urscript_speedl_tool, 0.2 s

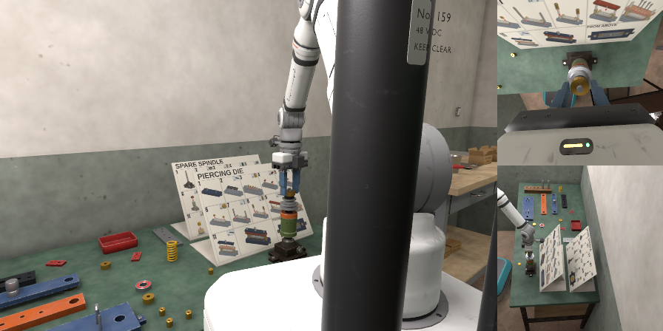R 129 243 913, 1 100 -1, 80 0 60, 41. Base. Camera 462, 0 18 98, 100 0 0

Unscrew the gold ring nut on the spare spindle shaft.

speedl(in_tool([0.000, -0.001, 0.002, 0.00, 0.00, 1.13]), a=5)
rq_move(252)
set_base([0.000, 0.000, 0.00])
